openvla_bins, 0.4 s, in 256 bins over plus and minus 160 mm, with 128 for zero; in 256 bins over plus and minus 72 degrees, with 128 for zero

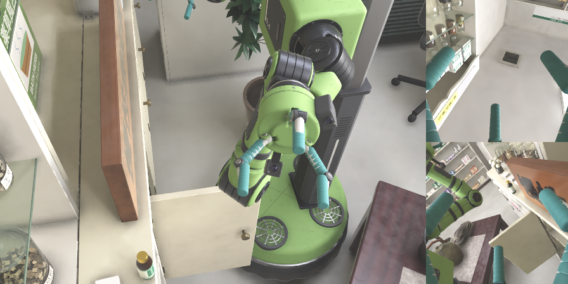R -96 -339 1050, -15 82 -55, -99 -11 11, 102. L 89 51 519, -13 69 -71, 81 49 33, 102. Camera 1763, 0 -61 -79

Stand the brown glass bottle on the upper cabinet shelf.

128 128 128 128 128 128 255 48 135 177 98 212 79 255
